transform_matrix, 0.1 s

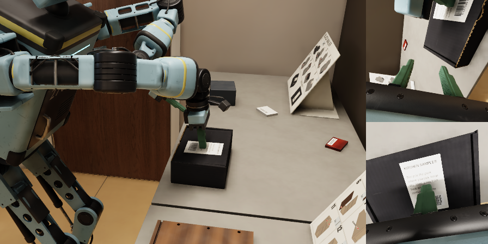R 559 -19 87, 14 0 -99, 2 -100 0, 0. L 481 118 167, 82 2 -57, -57 -1 -82, 53. Base. Camera 719 -1086 669, -19 89 -43, 98 21 1
right matrix: 0.990 0.020 0.141 0.559 0.020 -1.000 0.000 -0.019 0.141 0.002 -0.990 0.087; gripper: 0.000
left matrix: 0.023 -0.573 0.819 0.481 -1.000 -0.011 0.020 0.118 -0.002 -0.820 -0.573 0.167; gripper: 0.053
base: 0.000 0.000 0.000

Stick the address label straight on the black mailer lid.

right matrix: 0.990 0.019 0.141 0.540 0.019 -1.000 0.001 -0.020 0.141 0.002 -0.990 0.096
left matrix: 0.024 -0.580 0.815 0.493 -1.000 -0.012 0.020 0.153 -0.002 -0.815 -0.580 0.175; gripper: 0.060
